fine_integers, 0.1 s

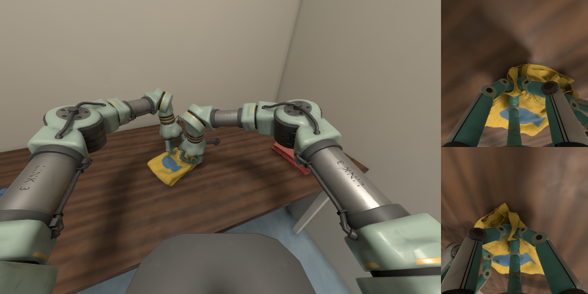R 564 121 830, 18 19 -97, -96 25 -13, 5, tips 0 -14 145, 0 2 144, -14 9 143. L 637 211 826, -6 -6 -100, 28 -96 4, 7, tips 0 13 145, 3 -4 147, -14 -9 142. Base. Head 0 40. Camera 112 1 1292, 76 0 -65, 0 -100 0
56415,12106,82996,-17741,22690,510,506,0,-1399,14468,23,151,14437,-1356,865,14329,63745,21078,82645,30625,4339,-1036,688,0,1268,14531,290,-350,14663,-1429,-940,14206,0,0,0,5,6994

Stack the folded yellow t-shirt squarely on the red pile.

56345,12010,83097,-17744,22687,508,3102,0,-2805,14612,2287,1304,14578,-2348,1421,14574,63772,21117,82580,30623,4357,-1038,2987,0,-1654,12564,-3248,1907,10778,1254,720,12114,-4,16,0,3,6993
